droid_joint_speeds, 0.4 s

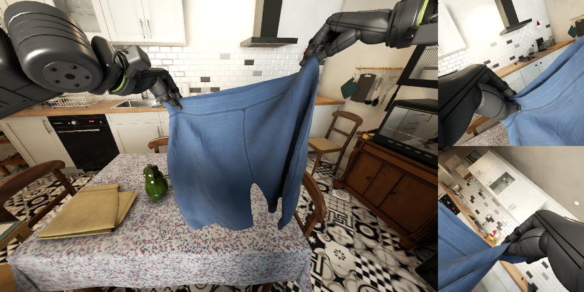R joints 113 62 -56 103 -88 61 -167, 491 -211 569, 62 32 -72, 55 47 69, 0, tips 12 37 105, 19 45 106, 2 43 107, -11 38 102, -23 40 91. L joints 127 49 -84 112 79 -60 73, 505 73 482, 36 -46 -81, -89 9 -45, 0, tips 12 -33 104, 18 -41 105, 4 -43 106, -11 -38 102, -23 -40 92. Torso joints 666. Base. Head -3 29. Camera 144 -5 563, 87 -4 -48, -5 -100 0

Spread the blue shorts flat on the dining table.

[-0.03, 0.13, -0.02, 0.07, -0.02, 0.07, 0.06, 1.00, 0.000, 0.000, 0.000, 0.000, 0.000, 0.000, 0.000, 0.000, 0.000, 0.000, 0.000, 0.000, 0.000, 0.000, 0.000, 0.38, -0.24, -0.14, -0.12, -0.09, -0.35, -0.06, 1.00, 0.000, 0.000, 0.000, 0.000, 0.000, 0.000, 0.000, 0.000, 0.000, 0.000, 0.000, 0.000, 0.000, 0.000, 0.000, 0.000, 0.000, 0.000, 0.000, 0.00, 0.00]
